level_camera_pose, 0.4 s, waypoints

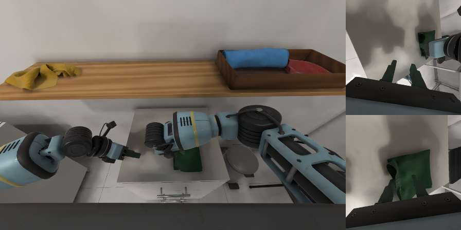R 23 539 230, 41 91 8, 91 -41 0, 45. L -165 484 201, 58 80 14, 76 -48 -43, 37. Base. Head 0 49. Camera 1324, 0 75 66, 100 0 0
R506635308541591508591459500045 L459621300558580514576452457037 B500500500 E500500

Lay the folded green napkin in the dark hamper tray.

R505634308540591508591460500046 E500499
